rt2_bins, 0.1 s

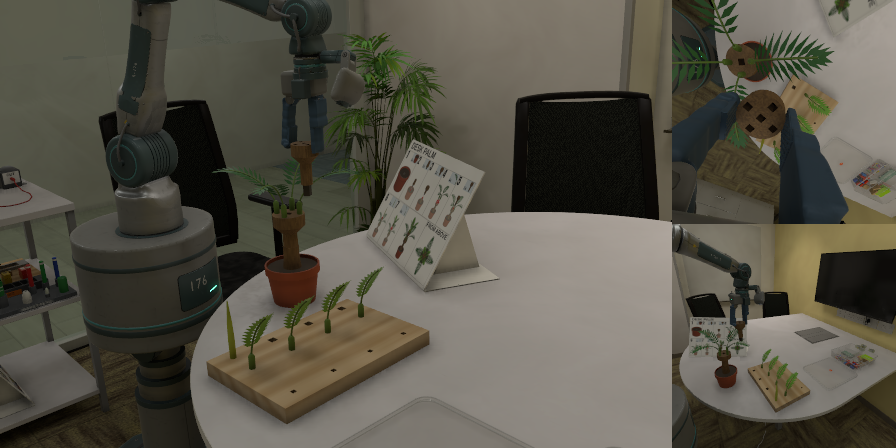R 510 -15 371, 1 -1 -100, 99 -11 1, 54. Base. Camera 1189 -1202 652, -45 84 -31, 89 46 -5

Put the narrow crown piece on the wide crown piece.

0 113 135 130 128 128 133 129 128 128 128
